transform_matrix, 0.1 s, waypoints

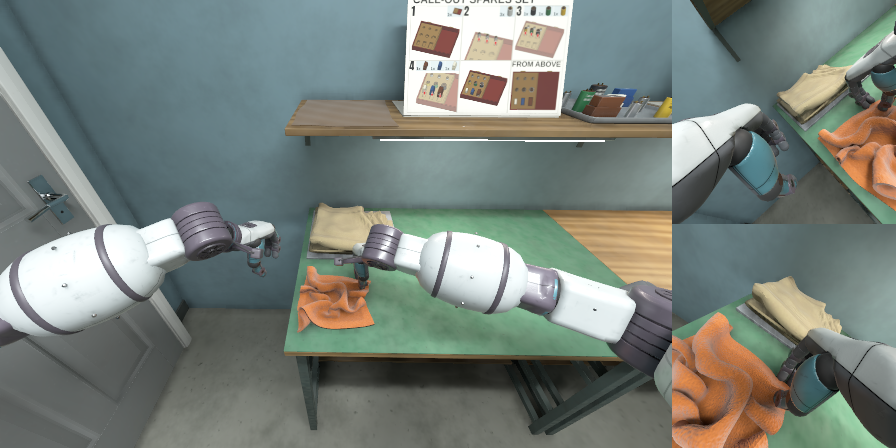R 739 -78 802, -4 0 -100, 100 5 -4, 17, tips 22 39 153, 30 77 155, 6 76 155. L 709 187 909, 10 -3 -99, -97 24 -11, 44, tips 21 -26 153, 30 -90 154, 6 -90 155. Base. Head 0 37. Camera 224 0 1403, 80 0 -60, 0 -100 0
right matrix: -0.050 0.998 -0.039 0.739 0.999 0.050 -0.005 -0.078 -0.003 -0.039 -0.999 0.802; gripper: 0.017; thumb: 0.022 0.039 0.153; index: 0.030 0.077 0.155; middle: 0.006 0.076 0.155
left matrix: -0.239 -0.966 0.103 0.709 -0.971 0.237 -0.028 0.187 0.003 -0.107 -0.994 0.909; gripper: 0.044; thumb: 0.021 -0.026 0.153; index: 0.030 -0.090 0.154; middle: 0.006 -0.090 0.155
base: 0.000 0.000 0.000
head: 0.000 0.648

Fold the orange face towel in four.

right matrix: -0.050 0.998 -0.039 0.734 0.999 0.050 -0.005 -0.078 -0.003 -0.039 -0.999 0.803; gripper: 0.007; thumb: 0.022 0.043 0.153; index: 0.030 0.070 0.155; middle: 0.006 0.069 0.154
left matrix: -0.246 -0.963 0.112 0.710 -0.969 0.244 -0.029 0.186 0.001 -0.116 -0.993 0.908; thumb: 0.021 -0.025 0.154; index: 0.030 -0.089 0.154; middle: 0.006 -0.091 0.155
head: -0.009 0.646
